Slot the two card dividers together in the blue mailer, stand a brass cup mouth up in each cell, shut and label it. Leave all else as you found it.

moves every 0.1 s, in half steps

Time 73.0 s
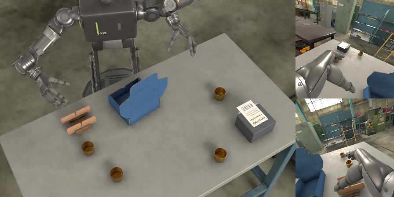C554 R403859516584553492504479402096t515488623i521606624m504606625r487607622l472604602e332897589 L532852570481562424404505528096t515512623i521394624m504394625r487393622l472396602e573838666

R499498502 L499498502
R499492502e494490504 L499492504
R499476504e487466512 L499478504e495472513
R500458506498500499500e483444517 L500460506498500499500e490444520
R497446507e486434518 L500448506e487430523
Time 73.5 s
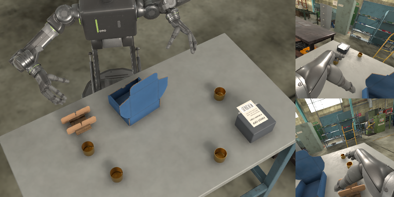C554 R403852517585553492504479402096t515488623i521606624m504606625r487607622l472604602e330890591 L532846571481562424404506528096t515512623i521394624m504394625r487393622l472396602e572832668

R498442506e491432512 L498442506e486426520
R500448500e495438509 L499450502500500500500e487432516
R501458498e498446510 L500458500e491440512
R501464498e498452512 L501464498e495444509
R500462500e498450512 L501460498e493442508
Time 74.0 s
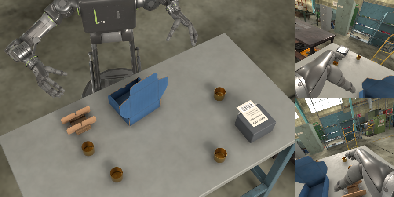C554 R403840517585553492504479402096t515488623i521606624m504606625r487607622l472604602e329874594 L531834571481562424404506528096t515512623i521394624m504394625r487393622l472396602e569815672

R500460500e498448510 L501458498e493442508
R500460500e498448510 L500458500e493442506
R499466497e498450510 L500466500502500501500e495446502
R500478496e496458511 L501476498e496452499
R501492498502500501500e495474509
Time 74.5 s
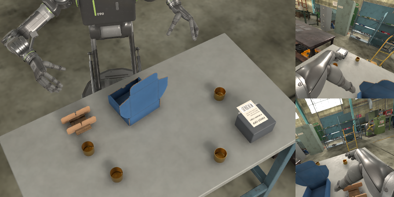C554 R403832516585553492504479402096t515488623i521606624m504606625r487607622l472604602e328861597 L532826571481562424404505528096t515512623i521394624m504394625r487393622l472396602e568800674

R500502500502500501500e497494503 L501500498
R500500500
hold
hold
B500500502
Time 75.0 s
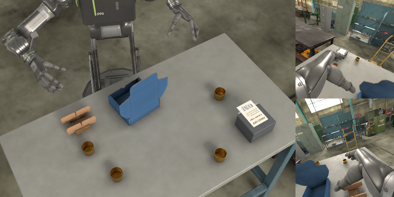C554 R403833516584553492504480402096t515488623i521606624m504606625r487607622l472604602e328861597 L532826571481562424404505528096t515512623i521394624m504394625r487393622l472396602e568800673

B501498512
R500498500 B502495530
L498498499 B503492547
B503491556
B503491555
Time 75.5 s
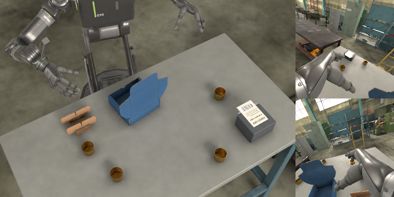C554 R419833511585553503516479403096t515488623i521606624m504606625r487607622l472604602e334861582 L540826581491562422401505516096t515512623i521394624m504394625r487393622l472396602e563800688

B503492546
B502495530
hold
hold
hold
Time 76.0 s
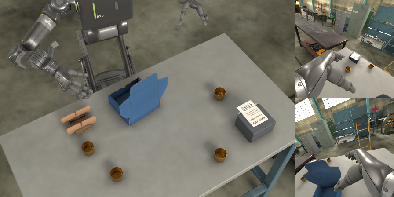C554 R431833509584553511525480405096t515488623i521606624m504606625r487607622l472604602e340861571 L545826590498562422400505507096t515512623i521394624m504394625r487393622l472396602e558800698

hold
hold
hold
hold
Li501500500r500513502l500503502
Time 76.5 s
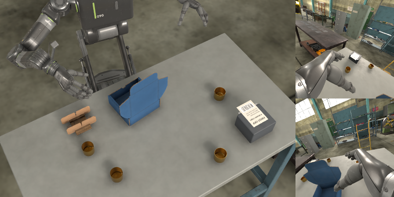C554 R431833509584553511525479405096t515488623i521606624m504606625r487607622l472604602e340861571 L545826590498562422400505507096t515512623i521394624m504394625r487394622l472396602e558799698

Li502500500m501500500r501546492l502524507
Li502500500m502500500r502560468l506556494
Lr502547450l507559464
Lr502519457l504535454
Ll501507469
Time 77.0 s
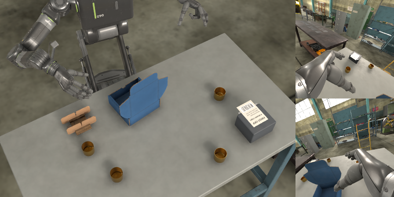C554 R431833509584553511525479405096t515488623i521606624m504606625r487607622l472604602e340861571 L545826590498562422400505507096t515512623i523394624m506394625r490460571l478462568e558799698

Ll500499487
Lr500499497l500499496
Lr500500498l501500498
Ri501500500r500487501l500497502 Lr500500499l501500499
Ri502500500m501500500r500460494l502476507
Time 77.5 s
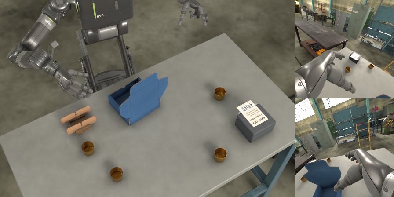C554 R431833509584553511525479405096t515488623i522605624m504606625r487597623l472602604e340861571 L545826590498562422400505507096t515512623i523394624m506394625r490460566l479461560e558799698

Ri502500500m502500500r502440468l506444494
Rm502500500r503452451l507441464
Rr502478455l504465454
Rr501496477l501493469
Rl500501487
